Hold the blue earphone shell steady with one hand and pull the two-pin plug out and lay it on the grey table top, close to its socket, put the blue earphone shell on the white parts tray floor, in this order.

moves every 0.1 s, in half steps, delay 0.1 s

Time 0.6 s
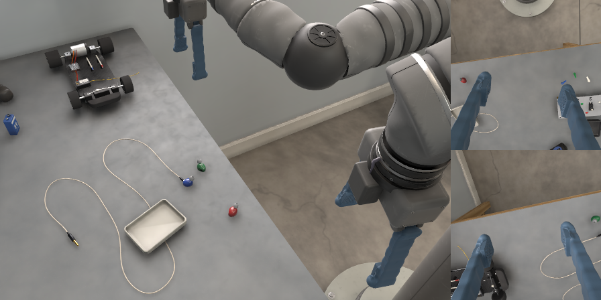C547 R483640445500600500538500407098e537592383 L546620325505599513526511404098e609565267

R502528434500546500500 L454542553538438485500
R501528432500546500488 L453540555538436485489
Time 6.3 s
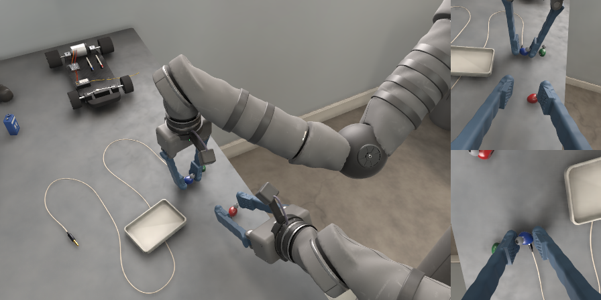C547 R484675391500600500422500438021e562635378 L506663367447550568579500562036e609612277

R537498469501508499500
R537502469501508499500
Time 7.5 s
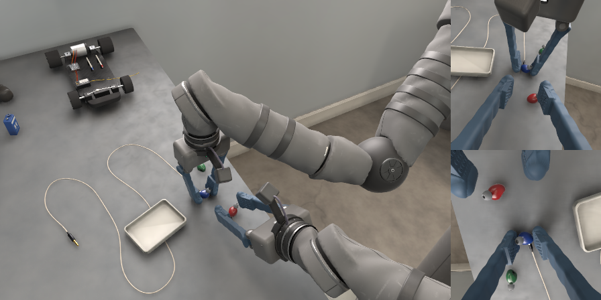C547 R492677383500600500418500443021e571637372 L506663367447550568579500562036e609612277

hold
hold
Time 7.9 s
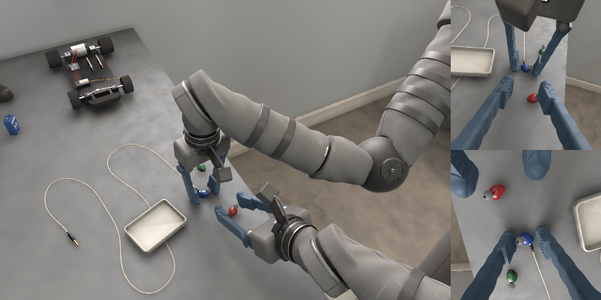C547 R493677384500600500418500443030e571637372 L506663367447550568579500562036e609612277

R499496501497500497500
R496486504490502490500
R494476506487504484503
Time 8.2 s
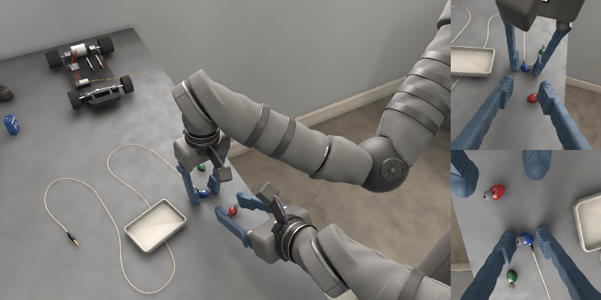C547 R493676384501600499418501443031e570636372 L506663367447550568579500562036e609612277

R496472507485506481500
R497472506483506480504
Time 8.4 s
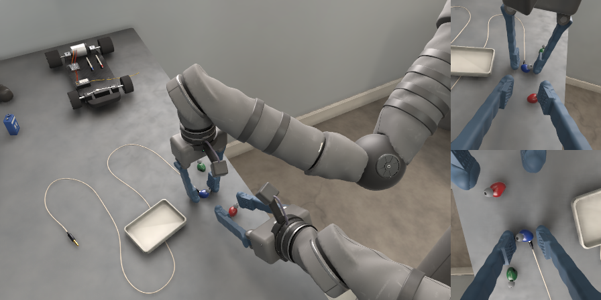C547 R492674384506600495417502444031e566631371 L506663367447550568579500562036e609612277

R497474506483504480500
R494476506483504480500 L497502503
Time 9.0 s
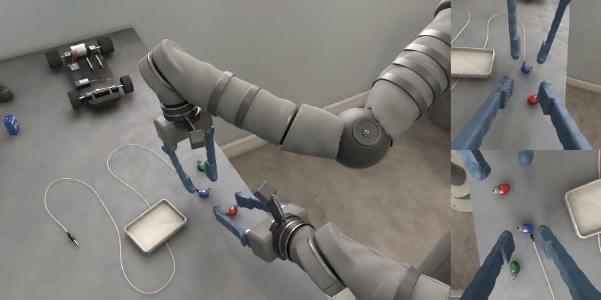C547 R491669386521596480416508447035e555617369 L505663368447550568579500562036e608612279

R496488507483506480500e452438522 L481504524
R497490506483504480504e453444529 L479504527
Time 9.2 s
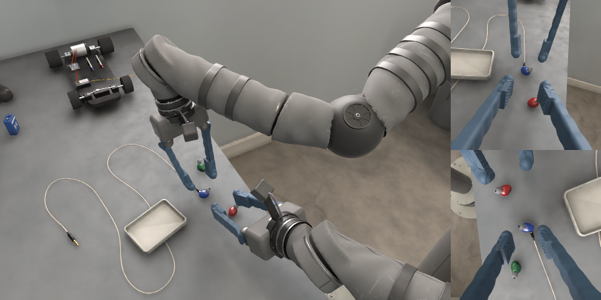C547 R491668386527593474415511448035e549608372 L503663369447550568579500561036e607613282

R496492504485504481500e456450535 L477506528
R496492504485504481500e459458541 L477506528
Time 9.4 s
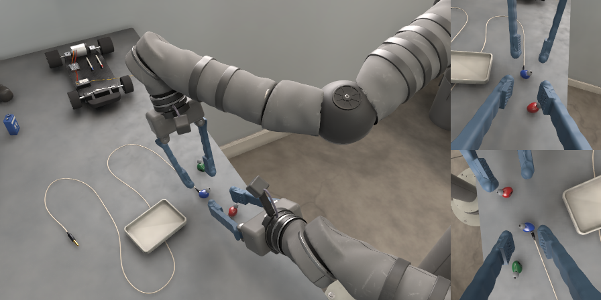C547 R490667387531590470415512449038e547606373 L502664371447550569579500561036e606613283

R494494506485506481500e459466546 L479508529
R496494507482506481503e460472553 L477508528
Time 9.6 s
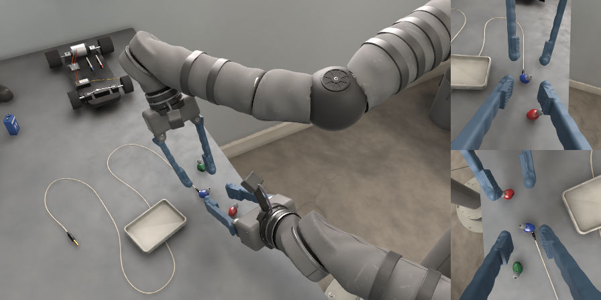C547 R490666387537586464415516449039e541601379 L500664374447550568579500561036e604614288

R496494507482506481500e460472556 L476506529
R496494507482506479500e458472569 L474506531
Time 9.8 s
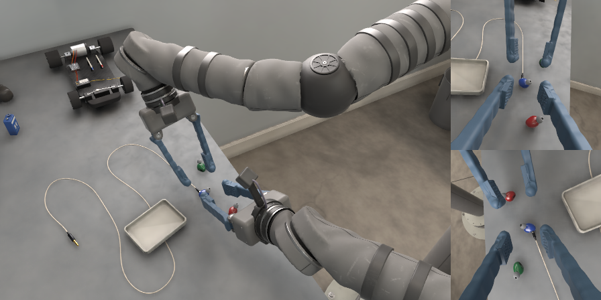C547 R490666388541581459415518450042e538598384 L498665377447550568579500561036e603615292

R494492508478506474500 L473508535
R491488508476508473503 L474508534
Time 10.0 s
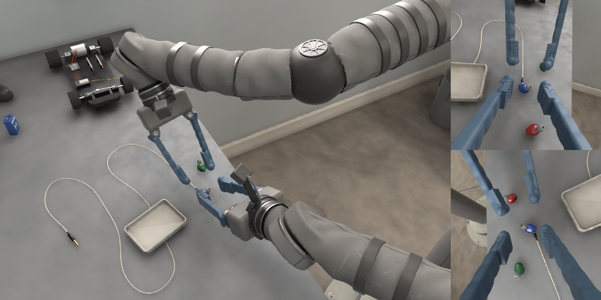C547 R489666389546576454416521450042e534596391 L496666379447550569579500561036e601616296

R493486510478508474500 L477506528
R493486507483506483500 L484504518
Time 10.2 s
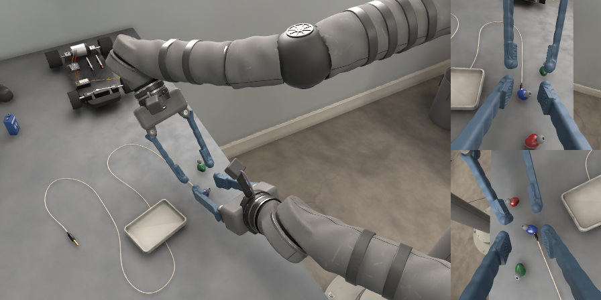C547 R489665389550570449416523450045e532596395 L494666382447550569579500561036e601616299

hold
hold
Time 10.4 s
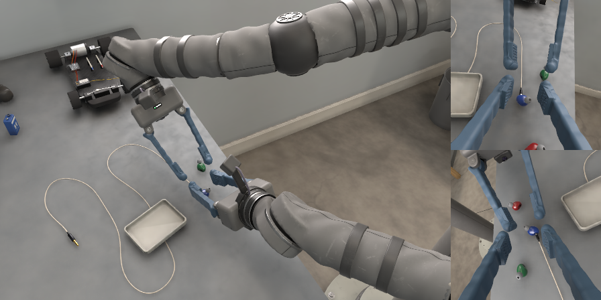C547 R488664390553564444417526451045e530596403 L492667384447550568579500561036e600616302

hold
hold
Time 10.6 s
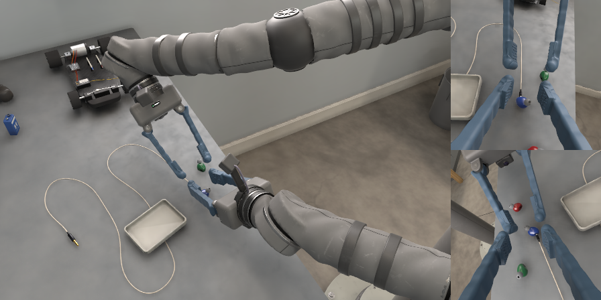C547 R488663390554562443417526451045e530596405 L492667384447550568579500561036e600616303

L497508503
L496516504500500500497
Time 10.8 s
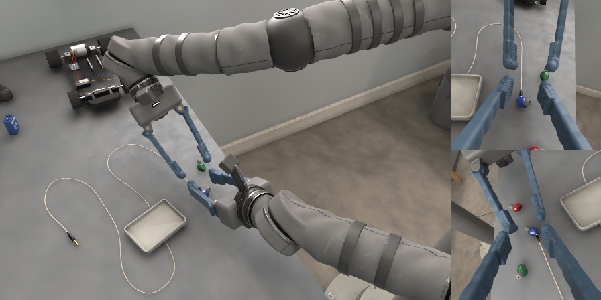C547 R488663390553562443417526451045e530596405 L492667384447550568579500562036e600616304

L496526507
L496528507500500500494
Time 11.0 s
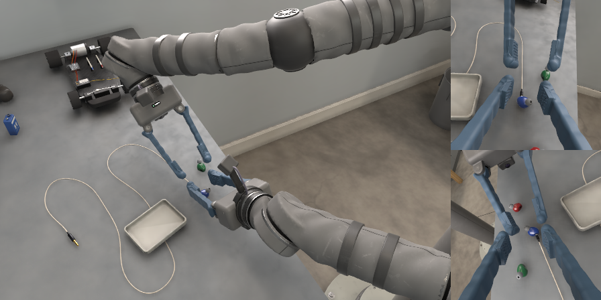C547 R488663390553562443417526451045e530596405 L491669385447550568579500561033e600618306

L497528506
L497524503
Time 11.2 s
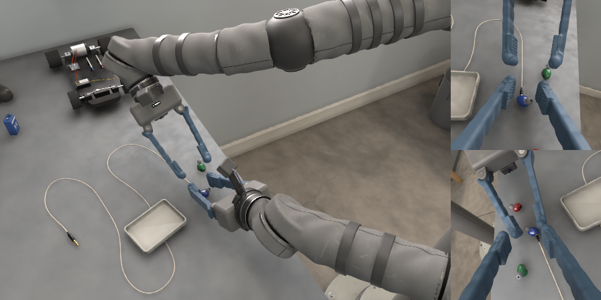C547 R488663390553562443417526451045e530596405 L491671385447550568579500561030e600619307

L500520503
L500516500
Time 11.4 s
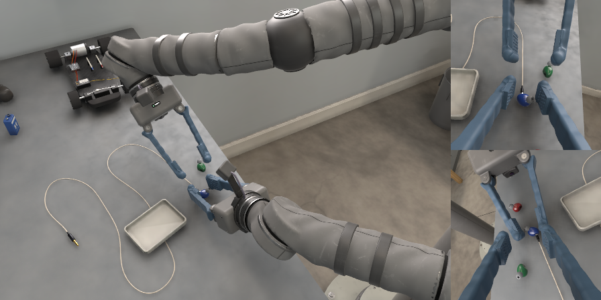C547 R488663390553562443417526451045e530596405 L491673386447550569579500561030e600620309

hold
hold
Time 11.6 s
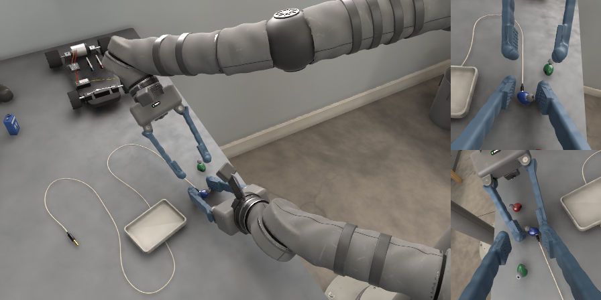C547 R488663390553562443417526451045e530596405 L491674385447550568579500561030e600621310

hold
L500502500500500500490
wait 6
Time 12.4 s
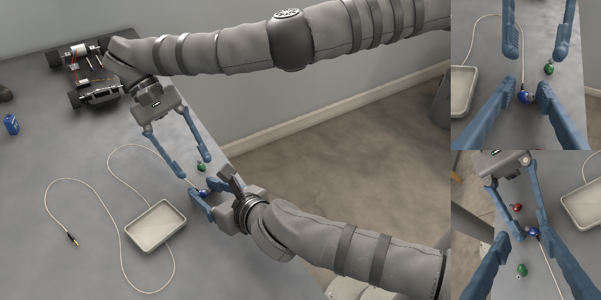C547 R488663390553562443417526451045e530596405 L491674385447550568579500562030e601621310

hold
hold
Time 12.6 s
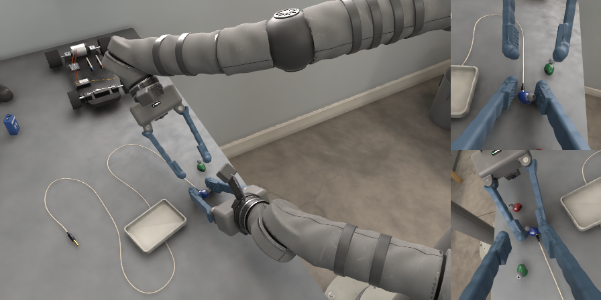C547 R488663390553562443417526451045e530596405 L491674386447550568579500561022e601621310

L500502500500500500497
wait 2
L500502500500500500490
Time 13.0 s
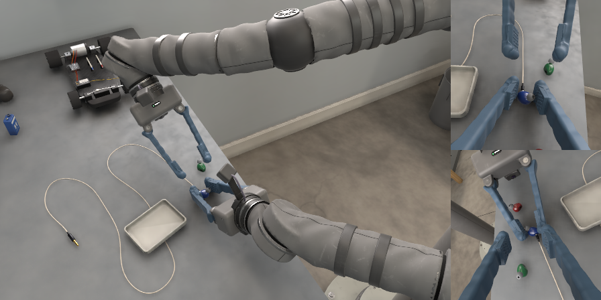C547 R488663390553562443417526451045e530596405 L491674386447550568579500561021e601621310

L500502500500500500490
L500502500500500500490
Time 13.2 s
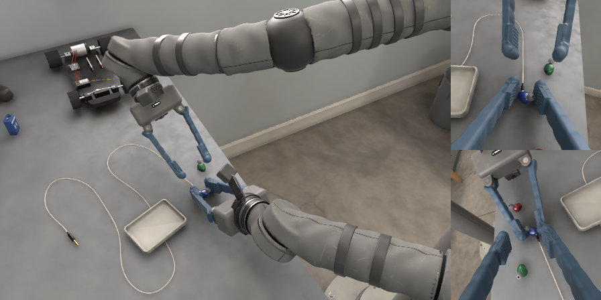C547 R488663390553562443417526451045e530596405 L491674386447550568579500561021e601621310

hold
R503502497500500500494 L503498497499504499500
R504504493 L509492492499510499500
R507508490500500500486 L517482483500518500500
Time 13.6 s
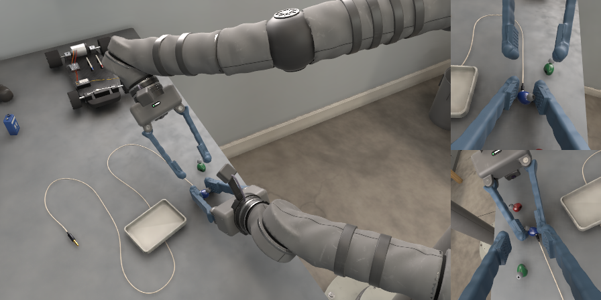C547 R488663390553562443417526451045e530596404 L491674385448550569580500561021e600621310

R509512486 L524472476500526500500
R510512487500500500483 L526468475500528500500
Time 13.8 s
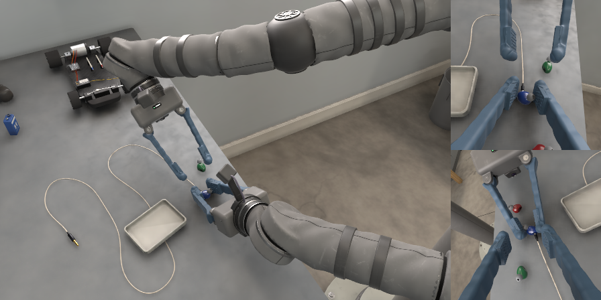C547 R489664389553562443417526451045e530597404 L492673384450550571582500558021e601620309

R507510487 L523470480500526500500
R504506493 L517480486500518500500
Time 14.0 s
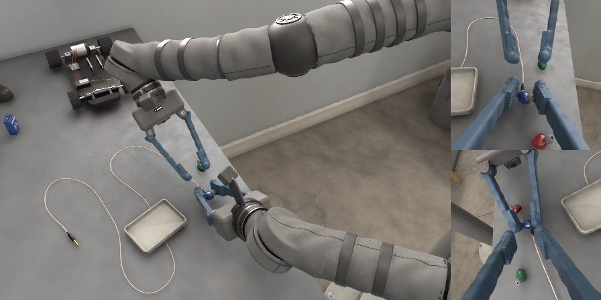C547 R489665388553562443417526451028e531597402 L494670382456550574586500551021e600620307

hold
L504496499
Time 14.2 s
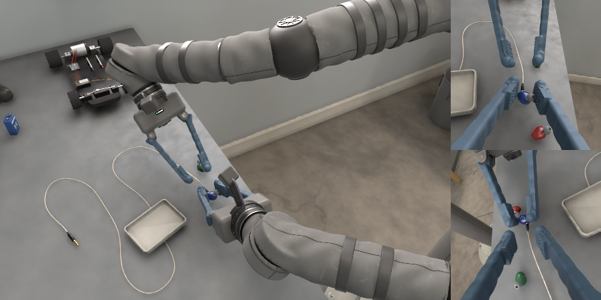C547 R490666387553562443417526451028e531598401 L496668380461550577590500545021e600618307

hold
hold
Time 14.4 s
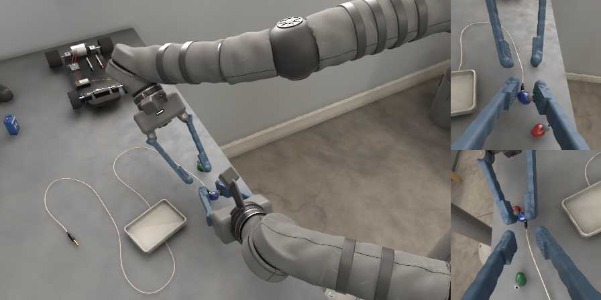C547 R490666387553562443417526451028e531598401 L497668380462550578590500544021e600618307

L500500500
R501502499500500500496
R503506497
R507514496500500500489
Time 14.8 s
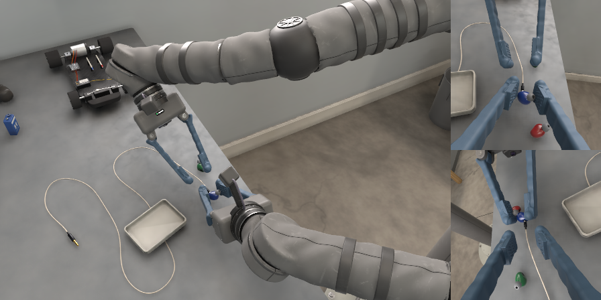C547 R490666387553562443417526451028e531598401 L497668380462550578590500544021e600618307

R511524492499502501500
R516530487497502503485e512512475
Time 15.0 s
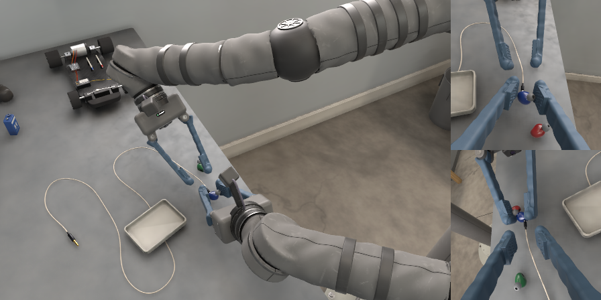C547 R491667387553562443417526451025e532599400 L497668380462550578590500544021e600618307

R519530485
R517526486500500503500
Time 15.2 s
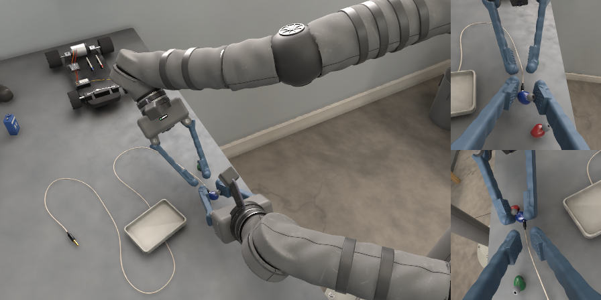C547 R492670385552562442416524451013e533600397 L497668380462550578590500544021e600618307

R514516486
R511508486
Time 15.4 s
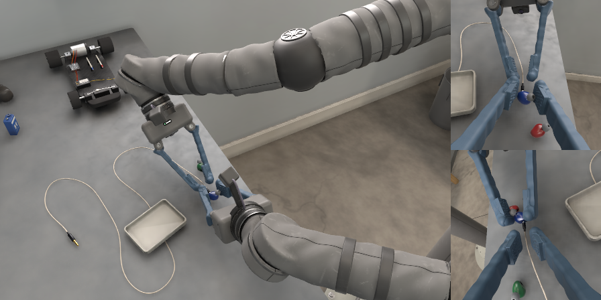C547 R494672384552563442416524451013e534601395 L496668380462550578590500544021e600618307

R507502487
R506500489
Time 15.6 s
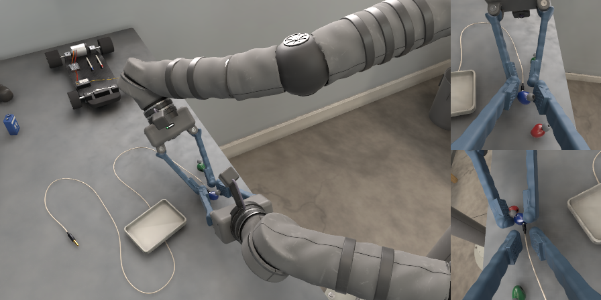C547 R495673383552563442416524451013e534601393 L497668380462550578590500544021e600618307

hold
hold
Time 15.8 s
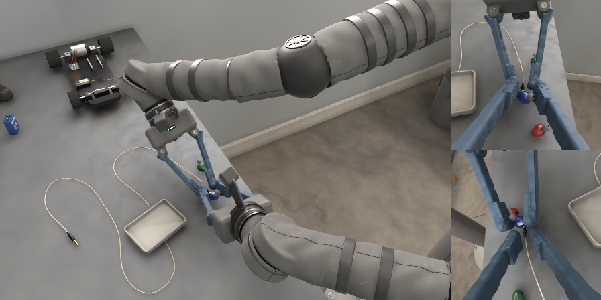C547 R495673382552563442416524451013e535601393 L497668380462550578590500544021e600618307

hold
R500500500500500500487
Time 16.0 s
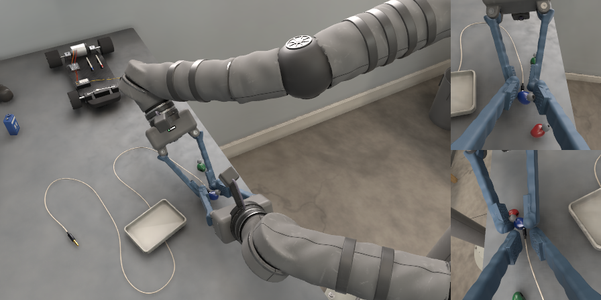C547 R495672382552563442416524451013e535601393 L497668380462550578590500544021e600618307

hold
hold
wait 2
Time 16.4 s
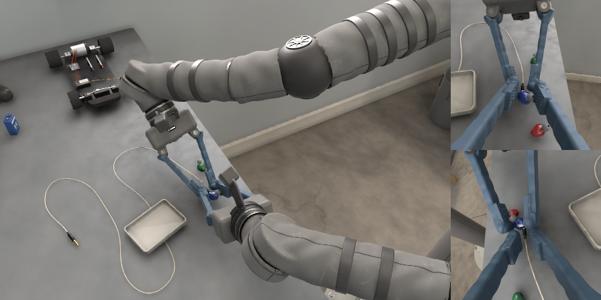C547 R495672382552563442416524451004e535601393 L497668380462550578590500544021e600618307

hold
hold
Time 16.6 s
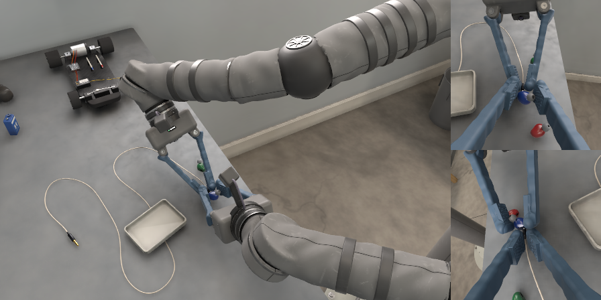C547 R495672382552563442416524451003e535601392 L497668380462550578590500544021e600618307

R499500501
R497500506
R494500508
R493500513
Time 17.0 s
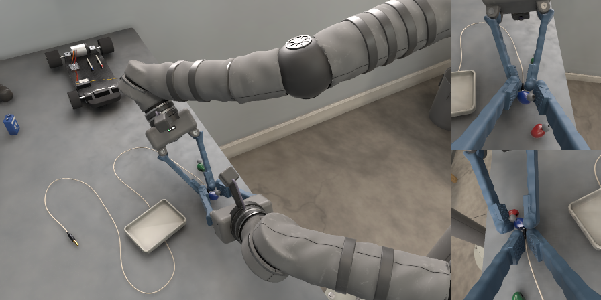C547 R495672382552563442416524451003e534601393 L496668380462550578590500544021e600618307

R491500517
R490500521
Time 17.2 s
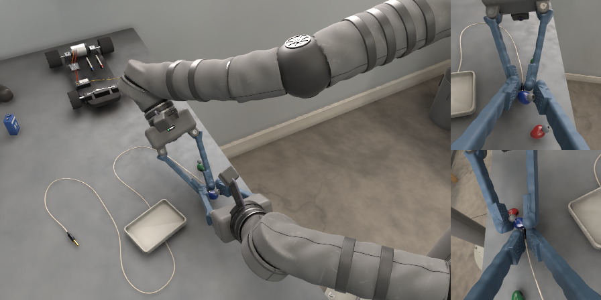C547 R494672383552563442416524451003e534601394 L496668381462550578590500544021e600618307

R488500523
R490500515
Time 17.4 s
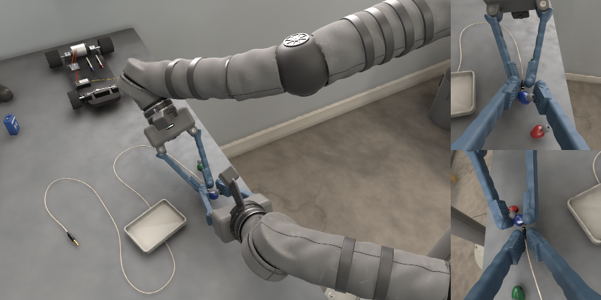C547 R494672385552563442416524451003e533602396 L496668380462550577590500544021e600618307

R490500513
R493500510
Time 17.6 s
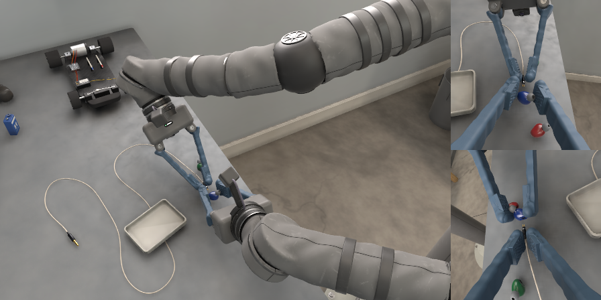C547 R493672386552563442416524451003e533602397 L497668380462550578590500544021e600618307

hold
hold
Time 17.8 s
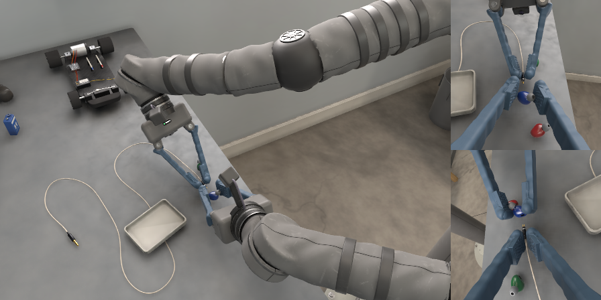C547 R492672387552563442416524451003e533602399 L497668380462550578590500544021e600618307

hold
R500504503507500507500
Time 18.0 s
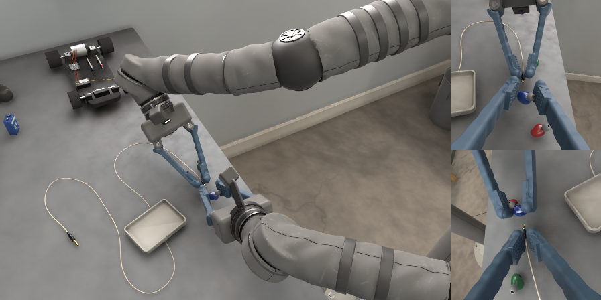C547 R492672387552563442416524451003e533602399 L497668380462550578590500544021e600618307

R499506504514498517500
R497506503520496526500
